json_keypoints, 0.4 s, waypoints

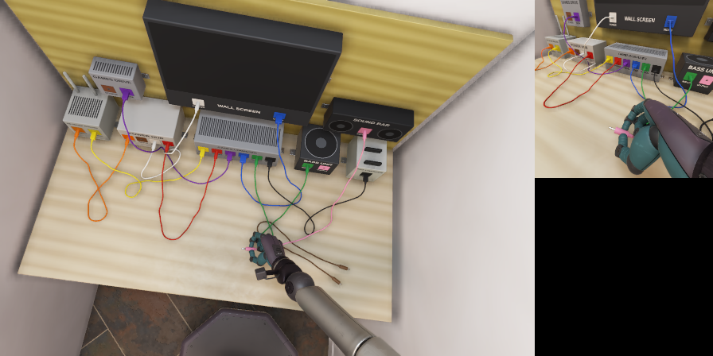R 454 38 54, -5 54 -84, 100 8 -1, 0, tips 18 36 106, 19 56 108, 7 45 62, -10 43 56, -22 42 50. Base. Camera 313 88 1158, 33 -7 -94, 11 -99 11
{"arm": {"points": [460.3, -26.6, 155.3, 444.4, 37.0, 54.2, 464.4, 38.5, 54.1], "thumb": [18.0, 36.0, 106.1], "index": [19.1, 56.0, 108.3], "middle": [6.6, 45.0, 61.9], "ring": [-10.2, 43.0, 55.6], "little": [-22.1, 42.1, 50.2]}, "base": [0.0, 0.0, 0.000]}

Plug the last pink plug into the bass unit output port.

{"arm": {"points": [473.3, -54.4, 208.5, 472.6, 10.1, 106.8, 492.1, 5.5, 105.7], "thumb": [18.7, 44.8, 101.7], "index": [20.6, 46.4, 102.8], "middle": [6.6, 45.0, 61.7], "ring": [-10.5, 42.4, 56.2], "little": [-21.3, 42.1, 50.9]}, "base": [0.1, 0.0, 0.000]}
